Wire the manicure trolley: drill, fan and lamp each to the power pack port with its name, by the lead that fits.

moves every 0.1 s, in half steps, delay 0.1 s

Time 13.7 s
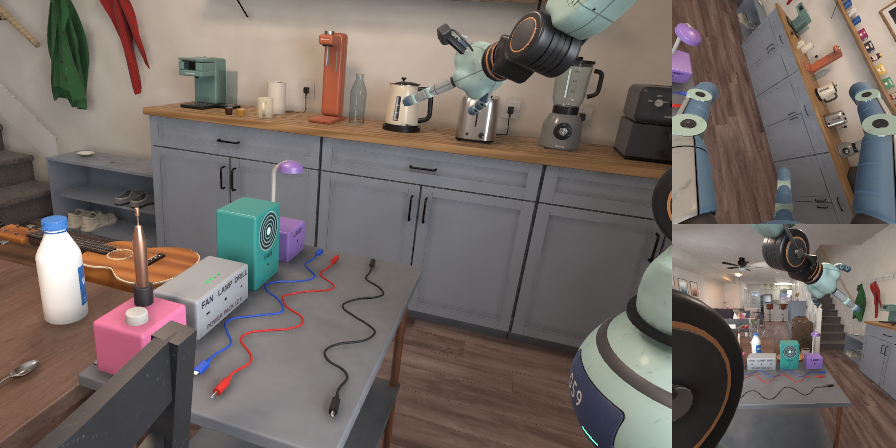C520 R556512491467529590581461543142t500418647i571541647m429541647e615439378

hold
B501502499
B502506498
B504511495
B506517492
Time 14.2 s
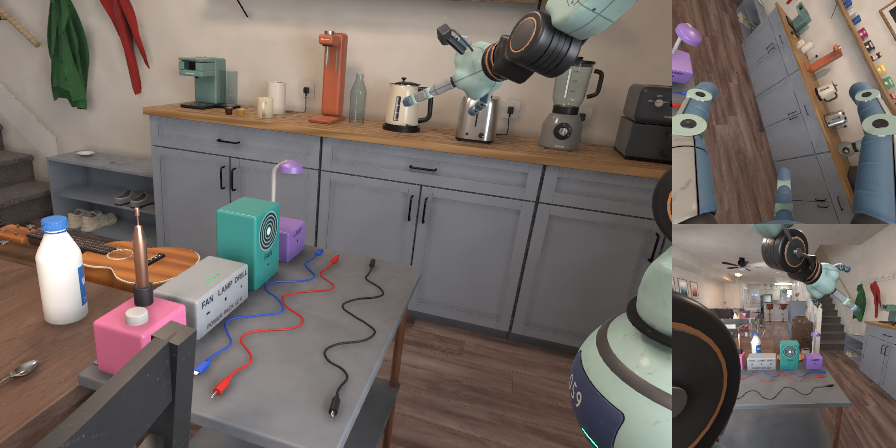C520 R556512490467529590582461543142t500418647i571541647m429541647e614439377

B509522490
B510526489
B512530487
B513533486
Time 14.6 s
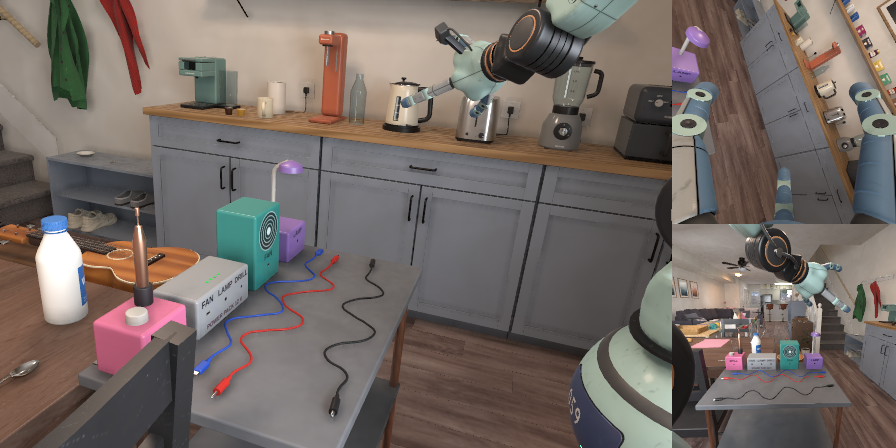C520 R554512481470529591583461540142t500418647i571541647m429541647e610439369

B513534485
B513534485
B514535485
B513534485
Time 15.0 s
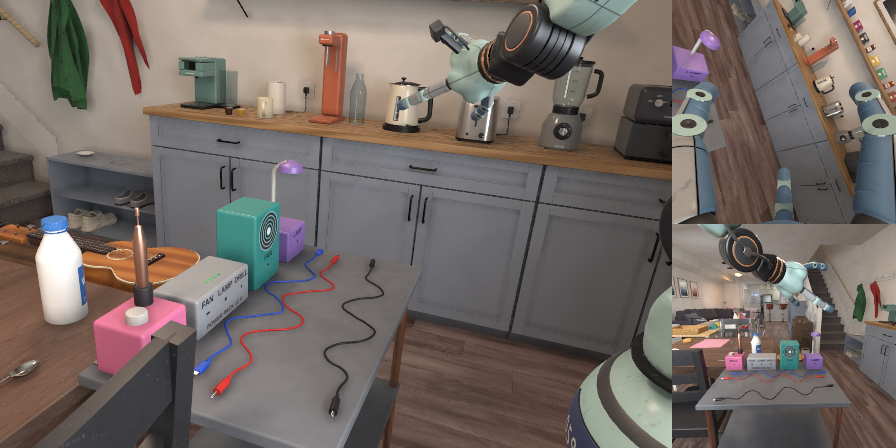C520 R552512469474529592585461536142t500418647i571541647m429541647e602439354

B512532486
B511529487
B510525489
B509521491
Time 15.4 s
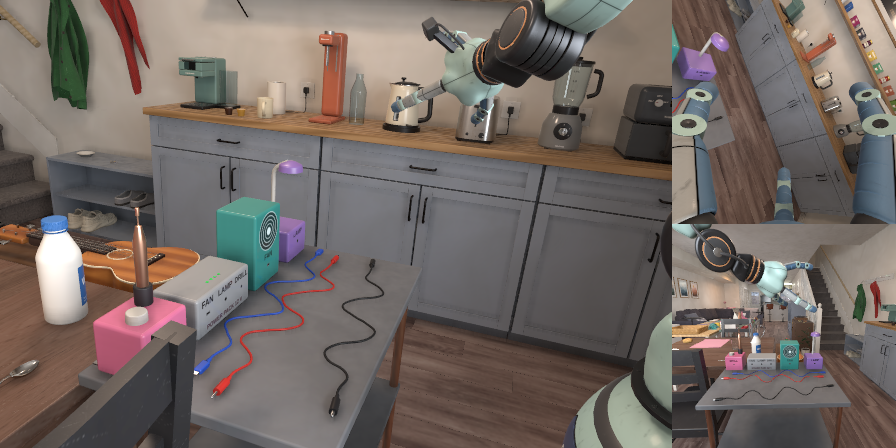C520 R549512458478529593586461532142t500418647i571541647m429541647e594439341

B506516493
B504510495
B502505498
hold
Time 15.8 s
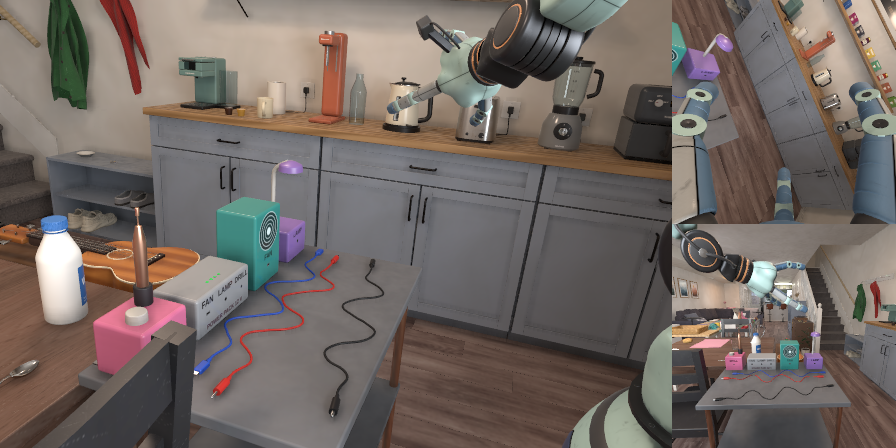C520 R547512453480529594587461531142t500418647i571541647m429541647e589439334

hold
hold
hold
Rt500502500i497498500m503498500
Rt500507501i491495502m509495502
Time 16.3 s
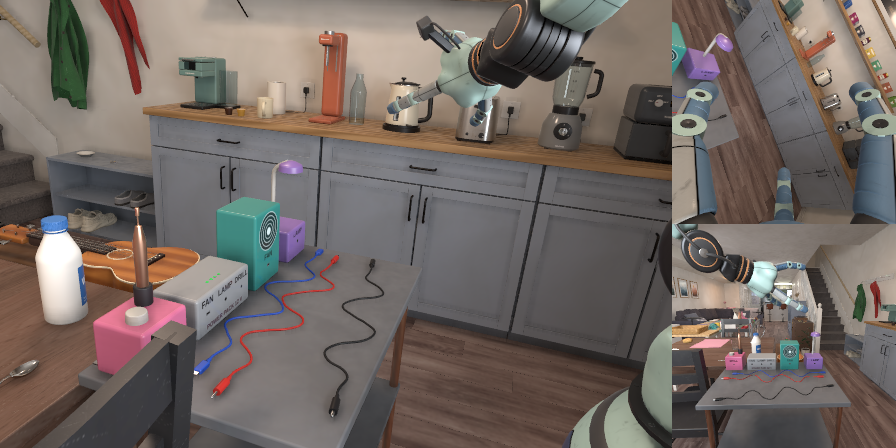C520 R547512454480529594587461531142t500418647i571541647m429541647e589439334

Rt500527506i474485506m526485506
Rt500542507i471484505m529484505
Rt500544502i471484502m529484502
Rt500547492i472484497m528484497
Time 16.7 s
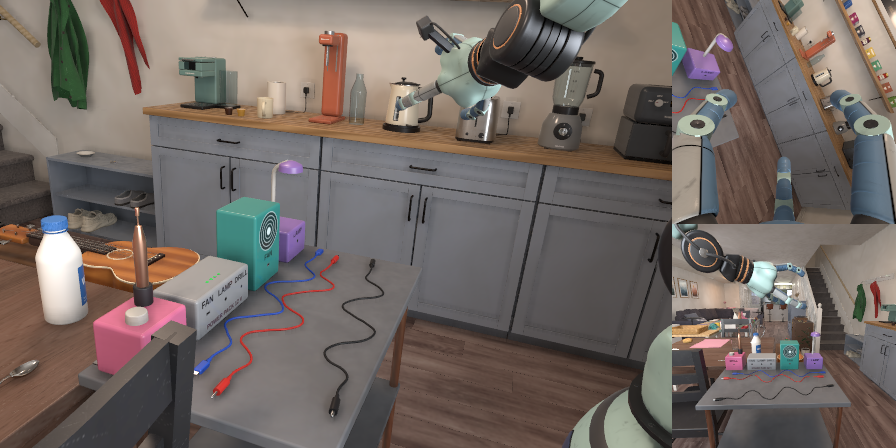C520 R547512454480529594587461531098t500444653i550529652m450529652e589439334

Rt500546482i473484495m527484495
Rt500542473i480488495m520488495
Rt500535464
Rt500526469
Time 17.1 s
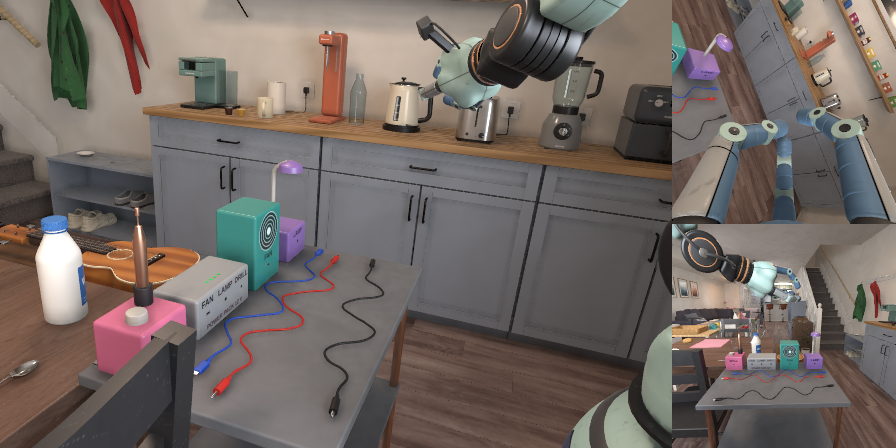C520 R547512454480529594587461531014t500503636i518511648m482511648e589439334

hold
Rt500505489
R498502499
R488514493493496500500
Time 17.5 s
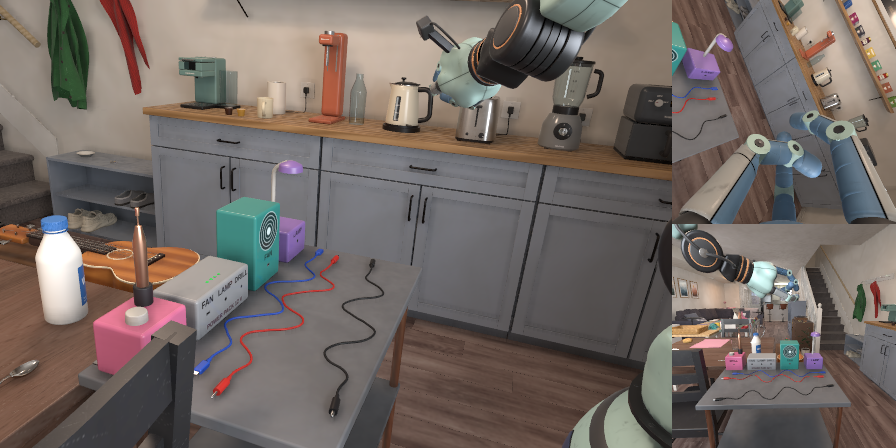C520 R547512454480529594587461531024t500528605i514508647m486508647e589439334

R473528487484494500500t500500499
R456544479477490500500
R443556474469486501500
R440560472465486500500
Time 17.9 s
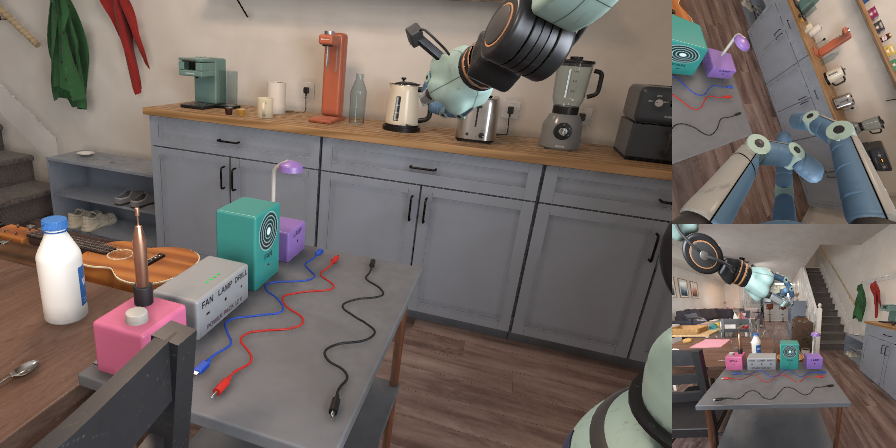C520 R541518451476539589585465539024t500528602i513508647m487508647e588439336

R441560470465486500500
R441560470465484500500
R440560472465486500500
R440560472463488499500
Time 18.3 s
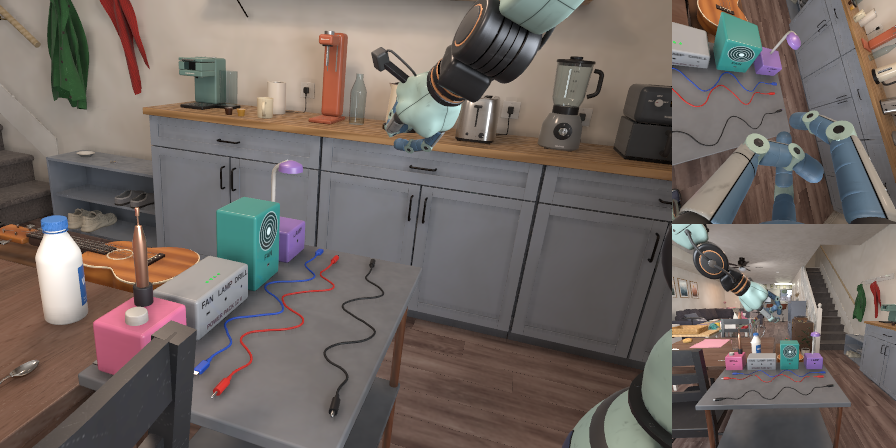C520 R528532444467560573580477555024t500528602i513508647m486508647e584439342

R438560471463486499500
R440558472465488500500
R438558471465488500500
R439558474463488499500
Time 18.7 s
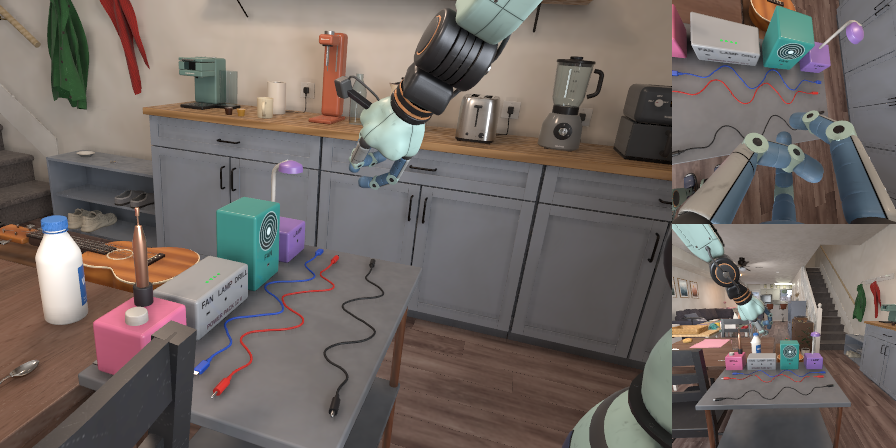C520 R514547437461577551575494566024t500528602i513508647m487508647e576441353

R439558474463488499500
R439558474465488500500
R440560472464488502500
R440562472464488502500
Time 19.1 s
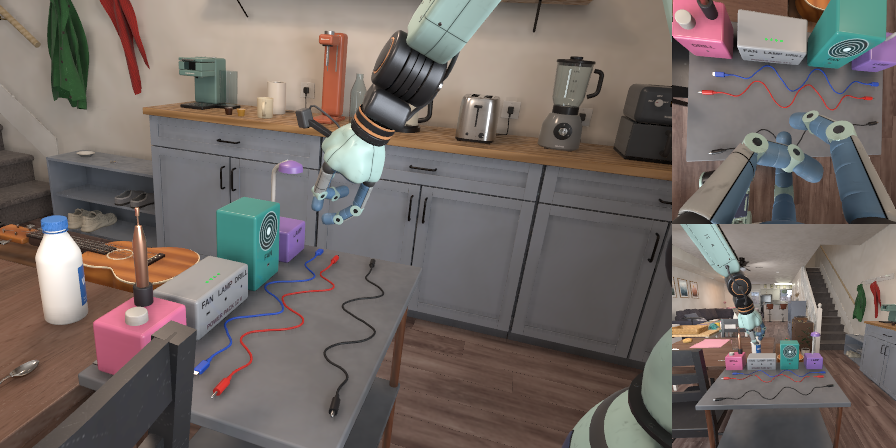C520 R501560431458587525569513571023t500528602i513508647m487508647e565446365

R439564474464488502500
R441564475464490502500
R441566475466490503500
R444568477465490505500
